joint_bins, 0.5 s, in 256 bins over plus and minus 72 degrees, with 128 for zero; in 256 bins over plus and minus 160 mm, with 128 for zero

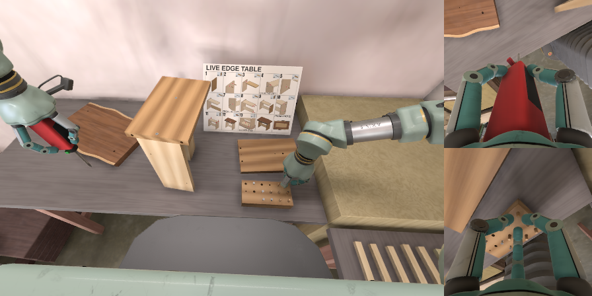R joints 94 43 -126 118 -124 70 44, 407 -223 936, 0 0 -100, -97 -25 0, 17, tips 0 -17 147, 14 8 146, -14 8 146. L joints 132 75 -126 114 -115 111 -92, 387 429 1160, 0 -1 -100, -1 -100 1, 39, tips 0 25 145, 21 -16 146, -30 -11 145. Torso joints 497. Base. Head 2 53. Camera 100 5 1524, 60 2 -80, 4 -100 0

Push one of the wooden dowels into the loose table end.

127 128 128 127 127 127 128 31 128 128 128 128 128 128 128 128 128 128 128 128 128 128 128 128 44 128 128 128 128 128 128 128 128 128 128 128 128 128 128 128
